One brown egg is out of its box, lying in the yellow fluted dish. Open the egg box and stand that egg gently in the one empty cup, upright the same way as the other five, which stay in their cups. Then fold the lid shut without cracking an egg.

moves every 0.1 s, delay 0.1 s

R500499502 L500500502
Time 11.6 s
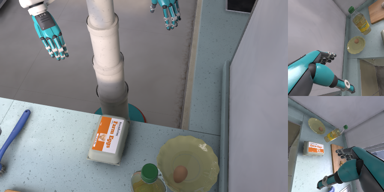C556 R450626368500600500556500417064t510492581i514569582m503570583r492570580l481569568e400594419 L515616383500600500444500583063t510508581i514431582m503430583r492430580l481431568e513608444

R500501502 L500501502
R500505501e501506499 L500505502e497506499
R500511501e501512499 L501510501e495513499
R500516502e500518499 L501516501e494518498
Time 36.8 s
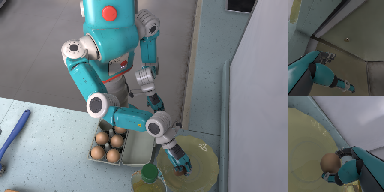C556 R534699314510596474562473426036t511506582i516551583m504552582r494527539l486527535e472683360 L516734383500600500444500583063t510508581i514431582m503430583r492430580l481431568e513729442

R503499513499518500500
R502500513499518500500
R502502512500517500500
R501503510500514500500
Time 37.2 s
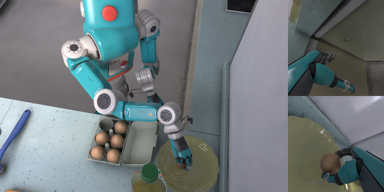C556 R536699319502596471540473412036t511506582i516551583m504552582r494527539l486527535e478683364 L516734383500600500444500583063t510508581i514431582m503430583r492430580l481431568e513729442

R500503508500510500500t500506500i499497500m500497500e509494507
R499502505500505500500t500502500i500499500m500499500
Rt500499500i500501500m500501500
Rt500497500i500503500m500503500
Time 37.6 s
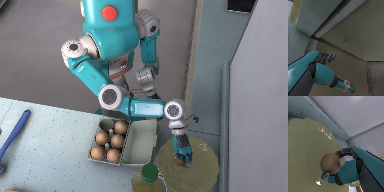C556 R536700321499596471529473408036t511506582i515552583m504552583r494527539l486527535e481681366 L516734384500600500444500583063t510508581i514431582m503430583r492430580l481431568e513729442

Rt500495500i500505500m500505500
Rt500491500i500511500m500510500r500500501l500499501
Rt500495500i500509500m500509500r500500502l500499502
Rt499498500
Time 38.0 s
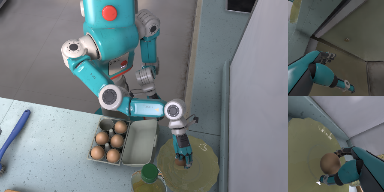C556 R536700321499596471529473408047t511500582i516557583m504557583r494527539l486527535e481681366 L516734384500600500444500583063t510508581i514431582m503430583r492430580l481431568e513729442

Rr500500502
Rr500499502l500500502
hold
Rr500500502
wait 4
R498500500
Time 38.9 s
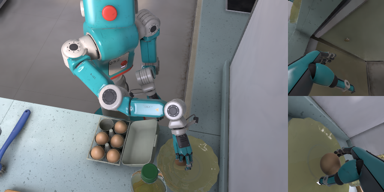C556 R536700321499596472529473408055t510498582i516563583m504563583r494527544l486526539e481681366 L516734384500600500444500583063t510508581i514431582m503430583r492430580l481431568e513729442

hold
hold
hold
R498498501503499496500
R497498501508497493500
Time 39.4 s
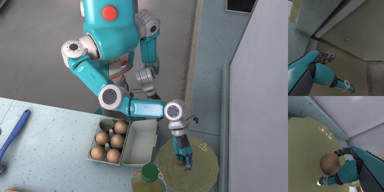C556 R536700321499596472529473408055t510498582i516563583m504563583r494527544l486526539e481681367 L516734384500600500444500583063t510508581i514431582m503430583r492430580l481431568e513729442

R496498500512496490500
R496498499513495489500
R496498499514495488500
R497498500515494487500t500503500i500497500m500497500
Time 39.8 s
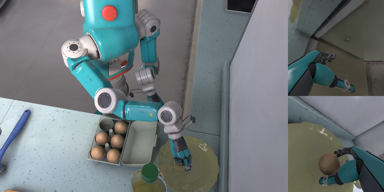C556 R536700320512598486531483407055t510498582i516563583m504563583r494527544l486526539e478682364 L516734384500600500444500583063t510508581i514431582m503430583r492430580l481431568e513729442

R496499500515494487500t500505500i500498500r500500499
R496500500514495488500t500503500i500498500r500499500
R497501500514495488500t500504500i500498500m500497500r500500499
R497502500515495488500t500499500i500499500m500499500r499500500
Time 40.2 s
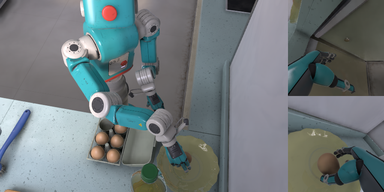C556 R535700320530595509537497407049t510502582i516561583m504561583r494527543l486526539e474683361 L516734383500600500444500583063t510508581i514431582m503430583r492430580l481431568e513729442

R497502500513495489500m500501500
R497501500510496491500m500501500
R498500501505498495500
hold
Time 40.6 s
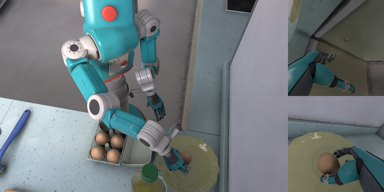C556 R535700320543585528544508410049t510502582i515560583m504560583r493527543l486526539e473683361 L516734383500600500444500583063t510508581i514431582m503430583r492430580l481431568e513729442

hold
R499500503500500500500t500503500i500496500m500495500r501500500
hold
Rt500503500i500496500m500495500
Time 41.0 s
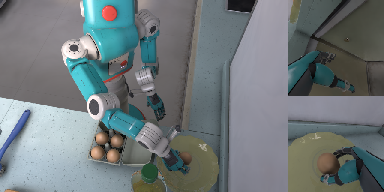C556 R535700320544584530544508411046t510503582i515558583m504558583r493527543l486526539e472683361 L516734383500600500444500583063t510508581i514431582m503430583r492430580l481431568e513729442

Rt500503500i500496500m500495500
Rt500503500i500495500m500495500
Rt500504500m500495500
Ri500495500m500495500
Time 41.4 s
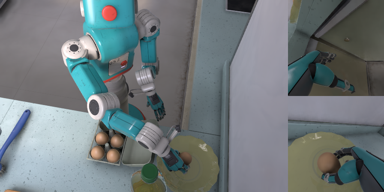C556 R535700320544584530544508411037t510505582i515553583m504552583r494527543l486526539e472683361 L516734383500600500444500583063t510508581i514431582m503430583r492430580l481431568e513729442

Rt500499500i500499500m500495500
Rm500499500
Rt501507499i500498499m500499499
Rt501510499i500497499m500499499r500500498l501500499
Rm500498499l501500498
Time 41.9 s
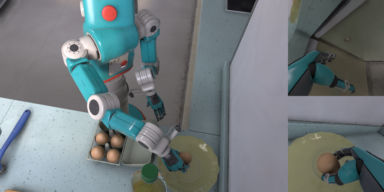C556 R535700320544584530544508411037t510504582i516552583m504549583r494527543l486526539e472683361 L516734383500600500444500583063t510508581i514431582m503430583r492430580l481431568e513729442

Ri500494500m500495499
Rt500507500r500500498
Rl500500499
Ri499495499
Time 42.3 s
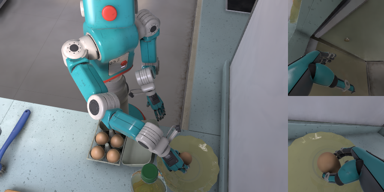C556 R535701320544584530544508411034t510507582i516552583m504549583r494527541l486526537e472683361 L516734383500600500444500583063t510508581i514431582m503430583r492430580l481431568e513729442

hold
hold
hold
hold
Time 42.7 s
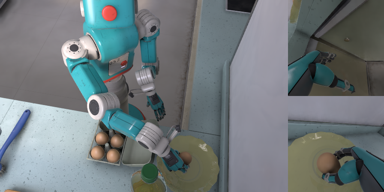C556 R535700320544584530544508411034t510506582i516551583m504549582r494527540l486526536e472683361 L516734383500600500444500583063t510508581i514431582m503430583r492430580l481431568e513729442

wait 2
R498498502
R498497502
R498495502
R499492503
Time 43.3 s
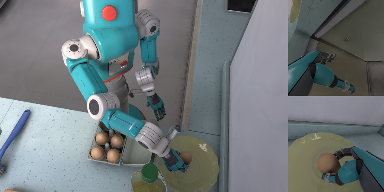C556 R535700320544584530544508411034t510506582i516551583m504549582r494527540l486526536e472683361 L516734383500600500444500583063t510508581i514431582m503430583r492430580l481431568e513729442

R499490503
R499489503
R498489502
R498493502
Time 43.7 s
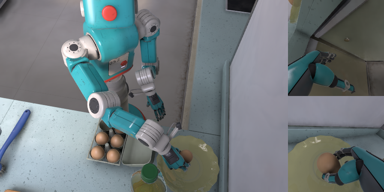C556 R535696320544584530544508411034t510506582i516551583m504549582r494527540l486526536e473681361 L516734383500600500444500583063t510508581i514431582m503430583r492430580l481431568e513729442

hold
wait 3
R498499503
hold
R499499503
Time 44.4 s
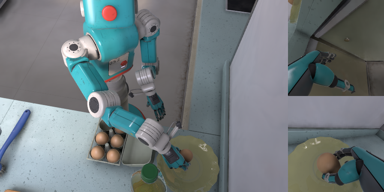C556 R535695320544584530544508411034t510506582i516551583m504549582r494527540l486526536e473680360 L516734383500600500444500583063t510508581i514431582m503430583r492430580l481431568e513729442

R499499503
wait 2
R496494504t502509500i500496500m500497500r499501499l500501499
R494488507
R489482512
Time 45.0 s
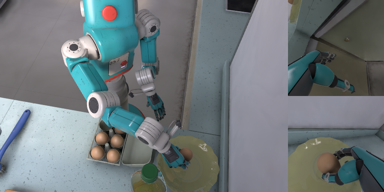C556 R535693321544584530544508411034t510506582i516551583m504549583r493527540l486526536e473680360 L516734383500600500444500583063t510508581i514431582m503430583r492430580l481431568e513729442

R485480515
R485483515t500508499i499495499
R488488512
R493493508
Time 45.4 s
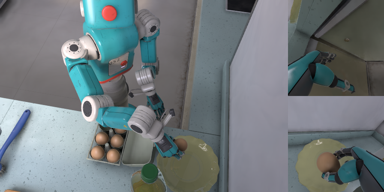C556 R529686326545584530544508411034t510507582i516551583m504549583r493527539l486527535e468683358 L516734383500600500444500583063t510508581i514431582m503430583r492430580l481431568e513729442

hold
hold
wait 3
R501499501
hold
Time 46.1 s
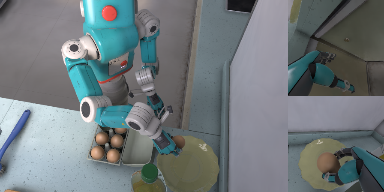C556 R528685327544584530544508411034t510506582i516551583m504549583r493527539l486527535e467683358 L516734383500600500444500583063t510508581i514431582m503430583r492430580l481431568e513729442

hold
hold
R499497501 L499498501
R499492502e501491501 L499492501e500493499
R499484502e502484503 L500485501e500485500
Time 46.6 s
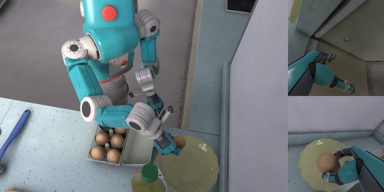C556 R529685326544584530544508411034t510506582i516551583m504549583r493527539l486527535e467683358 L516734383500600500444500583063t510508581i514431582m503430583r492430580l481431568e513729442

R499478502e504478505 L500478501e501479499
R499473502e505474505 L500474501e501477496
R499474502e504473505 L500474501499500500500e500477497
R499477502e503475505 L499477501e500478499
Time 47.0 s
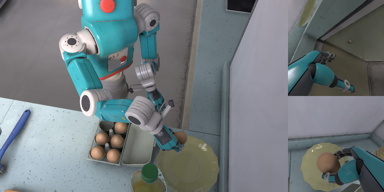C556 R529678327545584530544508411034t510506582i516551583m504549583r493527539l486527535e468674359 L516727384500600500444500583063t510508581i514431582m503430583r492430580l481431568e513721441

R499479502e503477505 L499479501e500478499
R499479502e503477505 L500479501e500478499
R500479502t499508499m500496498e503476505 L500479501e500478499
R500478502e503475504 L499478501e500478498
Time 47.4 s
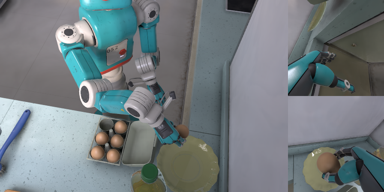C556 R529667327544584530544508411034t510506582i516551583m504549583r493527539l486527535e469664361 L516716383500600500444500583063t510508581i514431582m503430583r492430580l481431568e513712441

R499479501e502476504 L499479501e501478498
R499480501e502477504 L500480501e501478499
R499480502t502508500i500497500e503477505 L500480501e500478499
R499481502e503477505 L500481501e500478500
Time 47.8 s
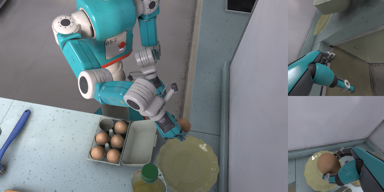C556 R529658326545584530544508411034t509506582i515551583m504549582r493527539l486527535e470655363 L516707383500600500445500583063t510508581i514431582m503430583r492430580l481431568e513703441

R499486502e502480504 L500485501501500500500e500479503
R499493502e502488504 Le500486502
hold
hold
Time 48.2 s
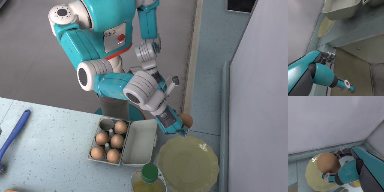C556 R529653326545584530544508411034t510506582i516551583m504549582r493527539l486527535e470648364 L516701383500600500445500583063t510508581i514431582m503430583r492430580l481431568e513695443

hold
R499498502
hold
R498499503499499500500
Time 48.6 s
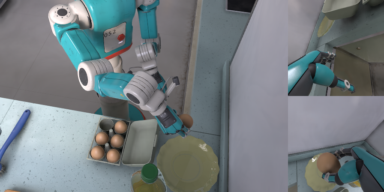C556 R529653326544584530544508411034t510506582i516551583m504549582r493527539l486527535e471648364 L516702383500600501445499583063t510508581i514431582m503430583r492430580l481431568e513695443

R496499504497497500500
R492499505494495500500
R487500507490492499500
R483501510487490499500
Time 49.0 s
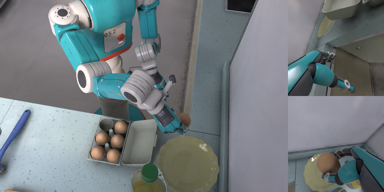C556 R527653327543586527549503413034t510506582i516551583m504549582r493527539l486527535e469650364 L516701383500600501445499583063t510508581i514431582m503430583r492430580l481431568e513695443

R482501511485488500500 L499499501
R481502512484487500500
R481503511484487500500e478516497
R481503511485488500500
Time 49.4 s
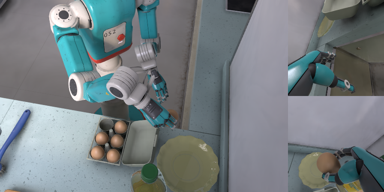C556 R519654331540591514563484424034t510506582i516551583m504549582r493527539l486527535e462659363 L516701383500600501445499583063t510508581i514431582m503430583r492430580l481431568e513695443

R481504511485488500500
R482505511484487500500
R482505511484487500500
R482506511485487500500
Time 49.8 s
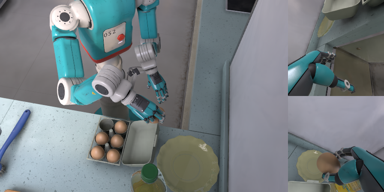C556 R511656335538592500576469442034t510506582i516551583m504549582r493527539l486527535e452666363 L515701383500600501445499583063t510508581i514431582m503430583r492430580l481431568e513695443

R481507511485488500500
R481507511485488500500
R482507510485487500500
R483508510484487500500
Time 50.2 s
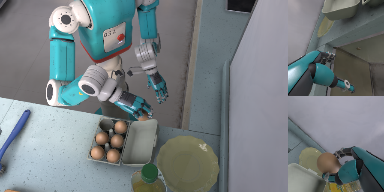C556 R505659338539591488583459462034t510506582i516551583m504549582r493527539l486527535e442671365 L515701383500600501445499583063t510508581i514431582m503430583r492430580l481431568e513695443

R483509510484488500500
R482510511485488500500
R483510511485487500500
R483510510484487500500
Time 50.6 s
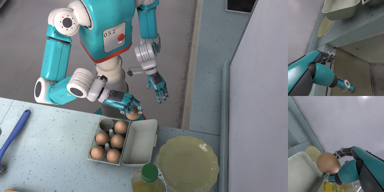C556 R496663342543586474588453491034t510506582i516551583m504549582r493527539l486527535e431675369 L515701383500600501445499583063t510508581i514431582m503430583r492430580l481431568e513695443

R484510509484487499500
R484511509485488499500
R485511509485488500500
R485511509484487501500t499508499i500496499
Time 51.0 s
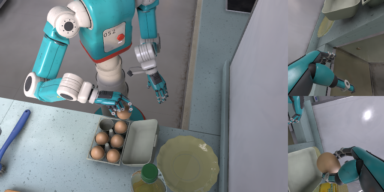C556 R490668345550579464587453518034t510506582i516551583m504549582r493527539l486527535e421677375 L515701383500600501445499583063t510508581i514431582m503430583r492430580l481431568e513695442

R486511508484487500500e488506515
R486512508484488500500
R487512508484488500500
R487512508484487500500
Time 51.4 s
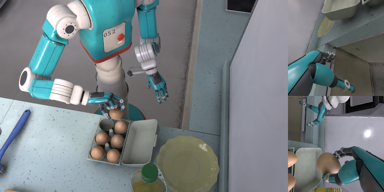C556 R484673348557570456581461543034t509506582i516551582m504549582r493527539l486527535e415679382 L515701383500600501445499583063t510508581i514431582m503430583r492430580l481431568e513695442

R488512507484487500500t501509500i499496500m500497500
R488512506484488500500
R489512506484488500500
R490512506485487500500
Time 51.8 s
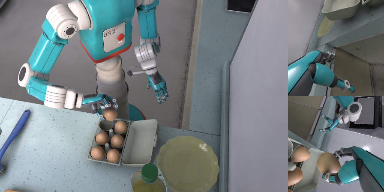C556 R479678350566559453571473565034t509507582i516551583m504549583r493527539l486527535e412681388 L515701383500600501445499583063t510508581i514431582m503430583r492430580l481431568e513695442

R491512505484487500500
R492512505484488500500
R493511505485488500500
R494510504486489500500
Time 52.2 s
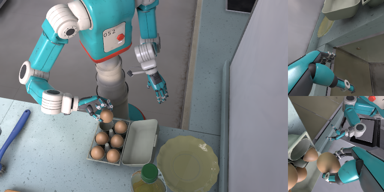C556 R476682351573549453559487580034t510507582i516551583m504549583r493527539l486527535e411683391 L515701383500600501445499583063t510508581i514431582m503430583r492430580l481431568e513695442

R496507503489491500500
R498505502493494500500
R499502502
hold
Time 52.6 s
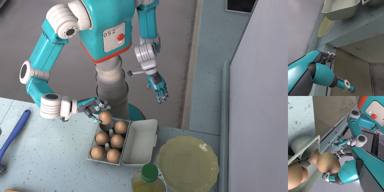C556 R474686352580542456548501588034t510507582i516551583m504549583r493527539l486527535e411683392 L515701383500600501445499583063t510508581i514431582m503430583r492430580l481431568e513695442

hold
R500503501t501508499m499496498
R500507501
R500510501
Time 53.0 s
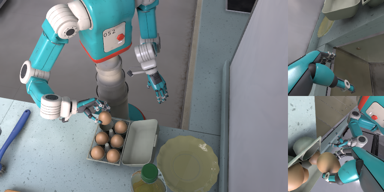C556 R474687352580542456548501588034t510507582i516551583m504549583r493527539l486527535e411683392 L515701383500600501445500583063t510508581i514431582m503430583r492430580l481431568e513695442

R500512501
R500512501
R500511502
R500509502
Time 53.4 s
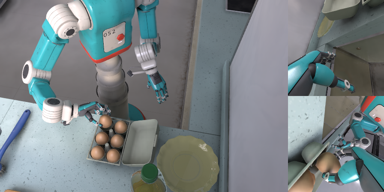C556 R474692352580542456548501588034t510507582i516551583m504549582r493527539l486527535e412684394 L515701383500600501445500583063t510508581i514431582m503430583r492430580l481431568e513695442

R500507502
R500506501
R500504501
R500502501
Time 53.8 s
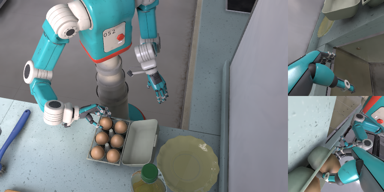C556 R474696352580542456548501588034t510507582i516551583m504549582r493527539l486527535e413685395 L515701383500600501445500583063t510508581i514431582m503430583r492430580l481431568e513695442

R500501501
hold
Rt499508500m501497500
hold
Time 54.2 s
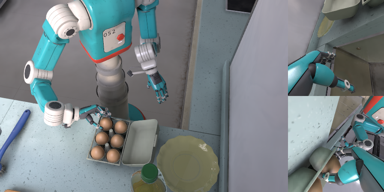C556 R474696352580542456548501588034t510507582i516551583m504549582r493527539l486527535e413686395 L515701383500600501445500583063t510508581i514431582m503430583r492430580l481431568e513695442

hold
R500500502499500500500t500504500i500498500m500498500
Rt501500500i499500500m499500500
Rt501498500i500502500m499502500
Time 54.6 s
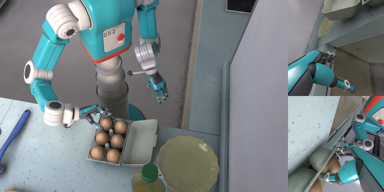C556 R474696352580541456548501588034t510506582i516551583m505549583r493527539l486527535e413686395 L515701383500600501445500583063t510508581i514431582m503430583r492430580l481431568e513695442

Rt501497500i500504500m499503500
hold
R500499502t500500499
R500498502t500501500i501503500
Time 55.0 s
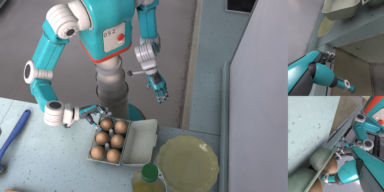C556 R474696352580541456548501588040t511503582i515554583m503552583r493527539l486527535e413686395 L515701383500600501445500583063t510508581i514431582m503430583r492430580l481431568e513695442

R499495502i501502500m500501499
R498492502i500502500m500503499r500500501l500500501
R498490503t499501500i500501500m501504500r500499502l500499502
R497486504
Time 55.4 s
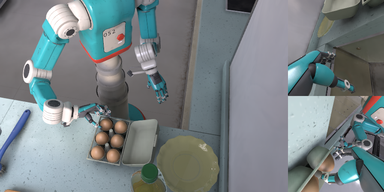C556 R473695352580541456548502588040t511505582i516556583m503553582r493527539l486527535e413685395 L515701383500600501445499583063t510508581i514431582m503430583r492430580l481431568e513695442

R496481504r500499502l501499502
R495478504
R494476505r500500501l500500501
R494477505r500500501l500500501
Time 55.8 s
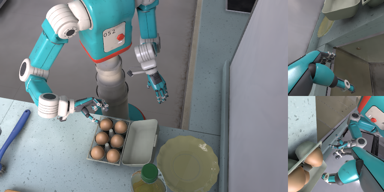C556 R471686354580541456548502588041t510505582i516556583m504556583r493526542l486526538e410683395 L515701383500600501445500583063t510508581i514431582m503430583r492430580l481431568e513695442

R495480504
R497485503r500500501
R498490503
R499495502
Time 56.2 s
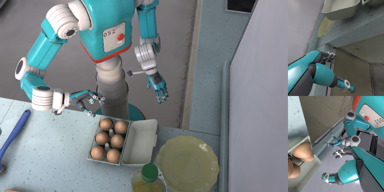C556 R469680355580541456548502588041t510505582i516556583m504556583r493526543l486526539e408681394 L515701383500600501445500583063t510508581i514431582m503430583r492430580l481431568e513695442

hold
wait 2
Rt503502500i500502500
Rt520513499i501512498m500507501r500499503l500500501
Rt534529491i501521494m500522499r499506522l500500510
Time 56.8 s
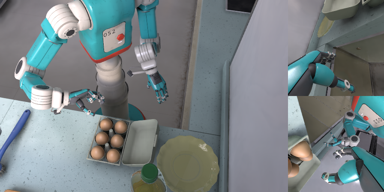C556 R469678355580541456548502588041t510506582i516557583m504556583r493526543l486526539e408681393 L515701383500600501445500583063t510508581i514431582m503430583r492430580l481431568e513695442

Rt534543479i501530487m499536491r497533536l495515527
Rt514548470i501526485m499534487r495563523l489543525
Rt494540473i501517487r496564500l486552510
Rt488523484m499509493l490541493
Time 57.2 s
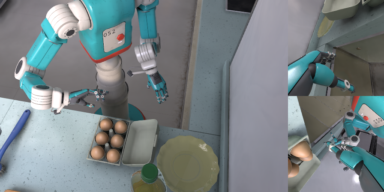C556 R469678355580541456548502588030t549552560i517590570m504594575r489569580l479550570e408681393 L515701383500600501445500583063t510508581i514431582m503430583r492430580l481431568e513695442

Rt495507494i499500499m499502498l497517490
Rt498497504i495486512m499486508r500498501
Rt496487508i493463519m499455510r501468513l502487507
Rt488478509i495446515m501435489r504440501l507462507
